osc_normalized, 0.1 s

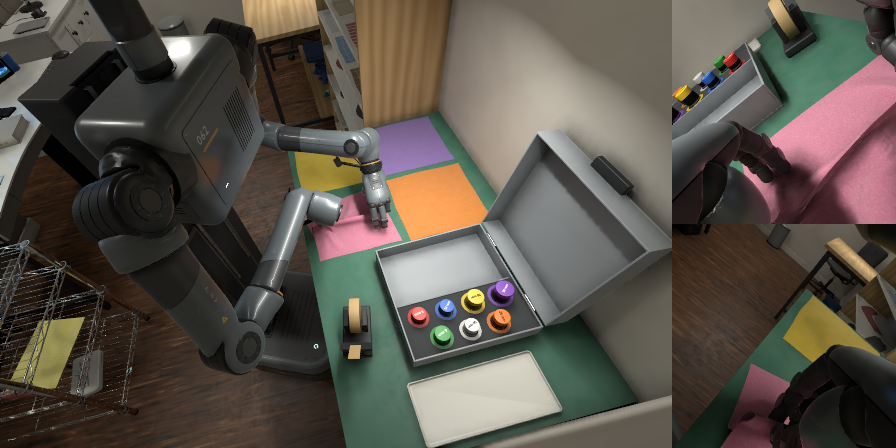R 218 99 798, 0 0 -100, -43 90 0, 0, tips 18 46 120, 25 60 125, 6 55 123, -14 43 56. L 363 171 776, 1 -1 -100, -44 90 -2, 78, tips 16 1 123, 28 -92 125, 6 -97 124, -13 -40 66. Base. Camera 476 -449 1599, -22 55 -80, 97 19 -13

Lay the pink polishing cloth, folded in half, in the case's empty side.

[0.000, 0.000, 0.000, 0.000, 0.000, 0.000, 1.00, 0.000, 0.000, 0.000, 0.000, 0.000, 0.000, 0.000, 0.000, 0.000, 0.000, 0.000, 0.000, 0.000, 0.000, 0.000, 0.000, 0.000, 0.000, -0.91, 0.000, 0.000, 0.000, 0.000, 0.000, 0.000, 0.000, 0.000, 0.000, 0.000, 0.000, 0.000, 0.000, 0.000, 0.000]
